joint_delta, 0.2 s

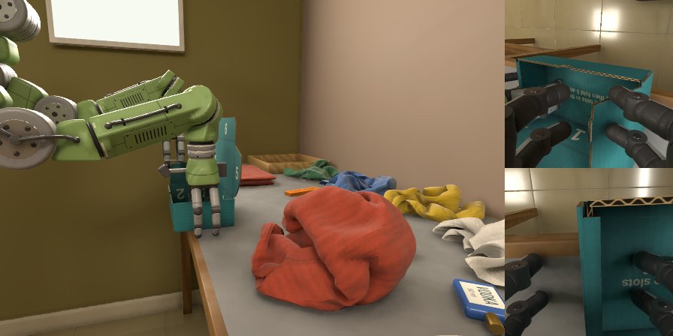R joints -12 8 23 76 132 134 53, 514 -101 16, 1 3 -100, 1 100 3, 75, tips 19 -46 147, 18 45 147, -18 46 146, -18 -45 147. L joints 3 -20 66 67 91 -144 -22, 463 87 131, 0 -52 -86, -1 86 -52, 31, tips 18 23 147, 18 -23 147, -18 -23 147, -18 23 146. Torso joints 771. Base. Camera 427 -741 241, 30 94 -16, 95 -30 0

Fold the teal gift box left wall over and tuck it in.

R496502487494505482514510t500500500i500510501m500500500r500494500 L501512493494493504493499t500500500i500500500m500500500r500498499 T499 B500500500
